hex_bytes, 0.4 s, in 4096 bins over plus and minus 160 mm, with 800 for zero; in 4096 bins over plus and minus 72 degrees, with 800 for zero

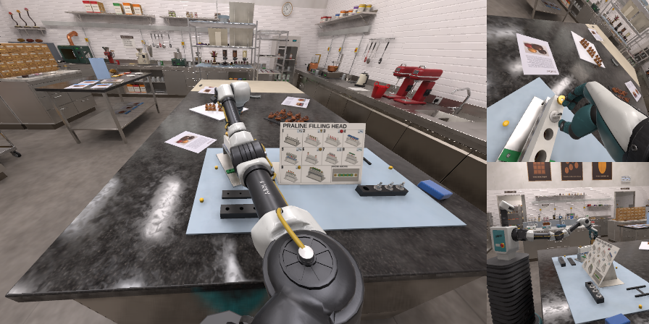R -54 344 775, 0 100 0, -31 0 95, 28, tips 15 24 124, 24 67 125, 6 68 125, -10 42 59, -22 41 54. Base. Head -58 34. Camera 563, 2 58 81, 100 -3 0

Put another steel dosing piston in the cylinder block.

821668498800800800B677FD80D8038008008008007F38088017FE8278067E8836800800800800800
